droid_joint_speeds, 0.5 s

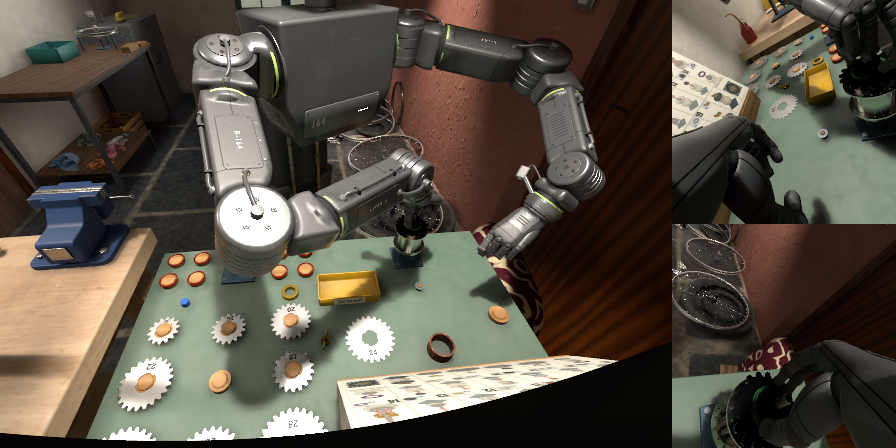R joints 68 24 -95 119 70 -51 -8, 305 75 936, 0 1 -100, -21 98 1, 34, tips 12 16 104, 20 62 105, 5 62 105, -9 34 55, -19 34 49. L joints 82 44 -105 90 124 -55 -63, 468 131 929, -15 2 -99, 8 100 1, 20, tips 13 -16 91, 14 -60 91, 5 -36 62, -9 -34 55, -18 -33 50. Torso joints 789. Base. Camera 637 -395 1404, -60 44 -66, 59 80 0

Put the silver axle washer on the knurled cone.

[0.12, 0.19, 0.12, 0.14, 0.17, -0.07, 0.01, 0.59, 0.000, 0.003, 0.000, 0.000, 0.000, 0.000, 0.000, 0.000, 0.000, 0.000, 0.000, 0.000, 0.000, 0.000, 0.002, -0.05, -0.07, -0.01, 0.07, -0.08, 0.06, -0.03, 0.76, 0.002, -0.002, 0.001, 0.000, 0.000, 0.000, 0.000, 0.000, 0.000, 0.000, 0.000, 0.000, 0.000, 0.000, 0.000, 0.000, 0.000, 0.000, 0.000]
